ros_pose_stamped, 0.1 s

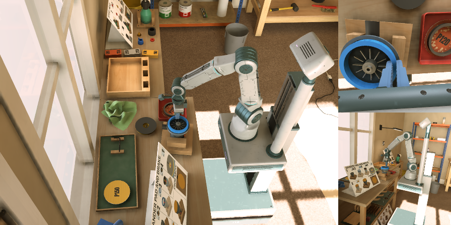R 424 -46 157, 0 0 -100, 1 -100 0, 7. Base. Camera 578 1077 1530, -6 -64 -77, -100 7 2
pose: {position: {x: 0.4236, y: -0.0459, z: 0.1569}, orientation: {x: -1.000, y: -0.006, z: 0.001, w: 0.001}}
gripper: {position: 0.0066}
base: {forward: 0.0000, left: 0.0000, turn_left: 0.000}

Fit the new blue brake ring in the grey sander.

pose: {position: {x: 0.4242, y: -0.0458, z: 0.1518}, orientation: {x: -1.000, y: -0.007, z: 0.001, w: 0.001}}
gripper: {position: 0.0000}
